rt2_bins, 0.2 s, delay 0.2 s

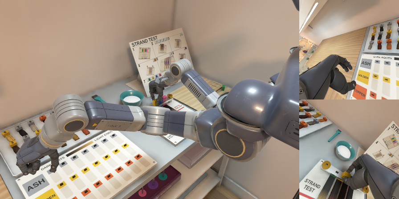R 584 -50 72, 1 1 -100, 100 -3 1, 3, tips 15 33 124, 16 57 126, 6 45 63, -10 42 56, -22 42 51. L 457 526 165, 0 -1 -100, -71 -70 1, 36, tips 16 -21 124, 24 -72 126, 6 -72 125, -10 -40 66, -22 -39 60. Base. Camera -43 627 692, 58 -59 -56, -70 -72 3

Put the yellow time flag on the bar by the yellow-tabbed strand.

0 128 128 128 128 128 128 255 128 128 128 128 128 128 128 128 128 128 128 128 128 128 128 128 128 128 128 128 128 159 128 128 128 128 128 128 128 128 128 128 128 128 128 128 128 128 128 128
